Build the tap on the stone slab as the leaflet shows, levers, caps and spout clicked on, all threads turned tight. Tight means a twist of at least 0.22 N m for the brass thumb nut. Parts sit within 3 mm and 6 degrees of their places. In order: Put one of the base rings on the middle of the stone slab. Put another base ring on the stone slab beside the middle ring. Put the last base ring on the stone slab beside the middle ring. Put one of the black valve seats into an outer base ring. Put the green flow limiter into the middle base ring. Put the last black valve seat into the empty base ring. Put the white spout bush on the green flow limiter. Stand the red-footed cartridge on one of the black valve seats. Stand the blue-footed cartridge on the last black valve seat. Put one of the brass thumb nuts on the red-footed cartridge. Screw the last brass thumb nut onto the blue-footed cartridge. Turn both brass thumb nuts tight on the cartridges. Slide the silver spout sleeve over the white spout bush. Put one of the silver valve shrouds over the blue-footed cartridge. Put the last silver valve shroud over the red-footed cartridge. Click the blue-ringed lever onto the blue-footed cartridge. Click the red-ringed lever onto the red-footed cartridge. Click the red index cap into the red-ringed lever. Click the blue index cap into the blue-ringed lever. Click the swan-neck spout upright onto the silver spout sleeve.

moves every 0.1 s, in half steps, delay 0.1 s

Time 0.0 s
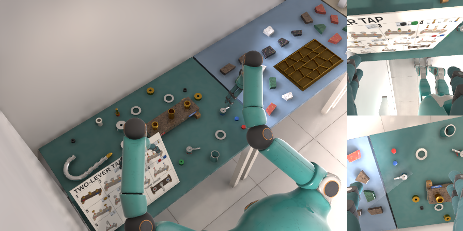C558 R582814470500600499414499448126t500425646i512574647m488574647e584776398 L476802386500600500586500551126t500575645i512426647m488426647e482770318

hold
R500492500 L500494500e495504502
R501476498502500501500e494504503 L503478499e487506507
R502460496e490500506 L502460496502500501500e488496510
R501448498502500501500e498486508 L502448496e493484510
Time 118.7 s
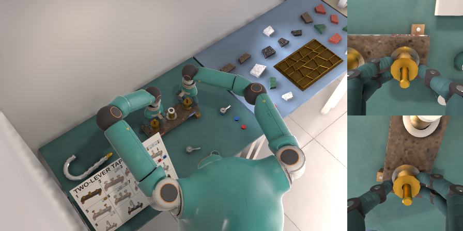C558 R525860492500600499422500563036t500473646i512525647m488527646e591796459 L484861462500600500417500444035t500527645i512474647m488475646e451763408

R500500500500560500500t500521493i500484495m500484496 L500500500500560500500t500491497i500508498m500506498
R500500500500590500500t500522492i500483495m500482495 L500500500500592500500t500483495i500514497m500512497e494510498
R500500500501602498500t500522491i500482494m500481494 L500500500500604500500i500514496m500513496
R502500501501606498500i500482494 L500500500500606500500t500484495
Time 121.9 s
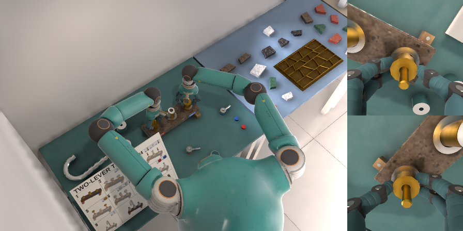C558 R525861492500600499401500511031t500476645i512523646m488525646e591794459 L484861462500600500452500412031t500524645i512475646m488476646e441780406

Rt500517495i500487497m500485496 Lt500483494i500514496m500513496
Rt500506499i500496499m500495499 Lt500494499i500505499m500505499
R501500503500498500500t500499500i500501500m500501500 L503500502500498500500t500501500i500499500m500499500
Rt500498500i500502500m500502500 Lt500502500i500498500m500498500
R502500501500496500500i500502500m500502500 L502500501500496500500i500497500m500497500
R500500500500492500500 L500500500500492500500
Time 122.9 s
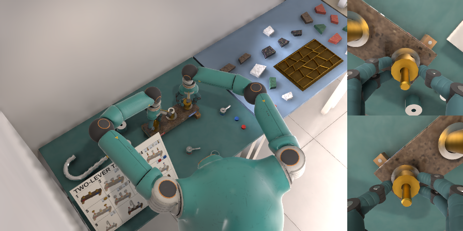C558 R525861492500600500402500480037t500473645i512526647m488528646e591794459 L484861462499600500482500402038t500528645i512472647m488473646e442779406

R500502500500394500500 L502500501500392500500e503490502
R500500500498392499500 L502500501500392500500t500499499
R499500502498392499500 L500500500500392500500
R497498501500394500500 L500500500500392500500t500499500e503490499
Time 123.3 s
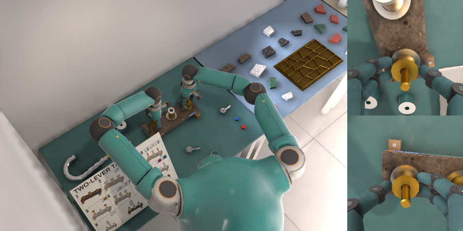C558 R525861492500600499447499415037t500472645i512526647m488527646e591795459 L484861462500600500560500420038t500528644i512472647m488473646e442778406

R498500499500394500500t500501500 L500500500500392500500
R498500499500392500500 L501500503500392500500
R498502499500394500500 L499502502500392500500e504490500
R498500499500394500500 L499500502500392500500
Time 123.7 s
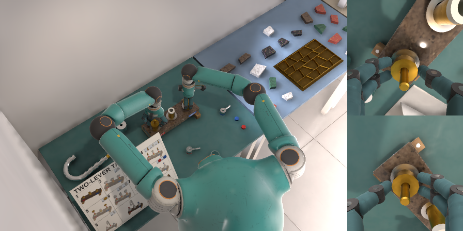C558 R524861493500600500525500403037t500472645i512526647m488527646e590795458 L484861462500600500599500489038t500527644i512472647m488473646e443776407

R498500499500392500500 L500498500500392500500
R499502497498392499500 L500500500500392500500
R500500500498394499500 L499500502502390501500e506486502
R500498500500394500500 L499500502502392501500
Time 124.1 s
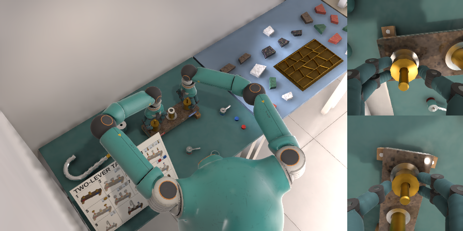C558 R524861492500600499588499452037t500472645i512527647m488527646e590795458 L484861462500600500575500566038t500527644i512472647m488473646e444774407

R500500500499394502500 L500500500500392500500
R501500498499394502500 L500500500501392498500
R501500498500394500500 L497500501500392500500t500501501e506486502
R500500500500392500500i500499499 L497500501500390500500
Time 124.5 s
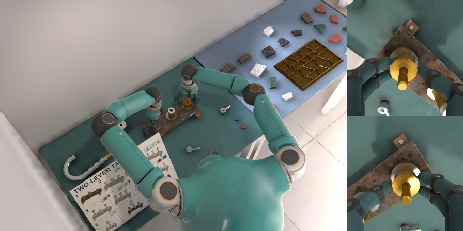C558 R524861492500600500595500530037t500473645i512527647m488527646e591795458 L484861462500600501503499600038t500527645i512472647m488473646e446772407

R500500500500394500500 L500500500500392500500
R499500497500392500500 L498500499500392500500
R501500498500392500500i500499500 L498500499500392500500e509482501
R500500500500394500500 L498500499501392498500
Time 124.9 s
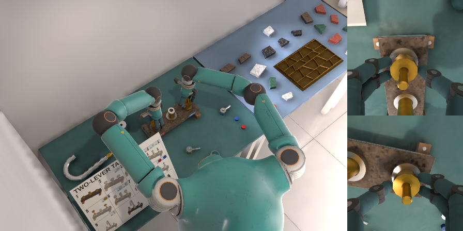C558 R524861492500600500543500590037t500473645i512527646m488527646e591796459 L484861462499600500429499570039t500528645i512472647m488473646e447769408

R500500500500394500500i500498500 L498500499500392500500
R501500498498392499500 L498500499500392500500
R503500499498392499500 L500498500500392500500
R500500500500392500500 L501498498500392500500e514480504
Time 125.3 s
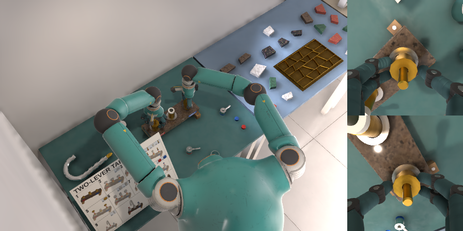C558 R525861492500600500464500593037t500473645i512527646m488527646e591796459 L484861462499600500400499495039t500528645i512472647m488473646e449766408

R500500500500402500500 L501500498500400500500
R502500501500438500500 L500500500500436500500
Lt500501500m500499500
Rm500499499
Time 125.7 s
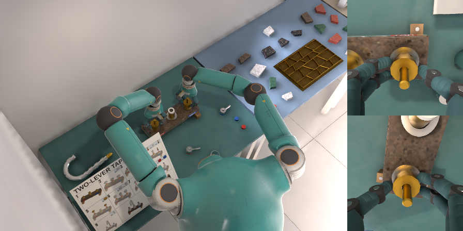C558 R525861492500600500419500559037t500473645i512526646m488528646e591796459 L484861462499600500419499441039t500528645i512472647m488473646e451763409

R500500500500500500500 L501500498500500500500
hold
L500500500
Rt500502501i500497501m500501501 Lt500496500i500504500m500504500
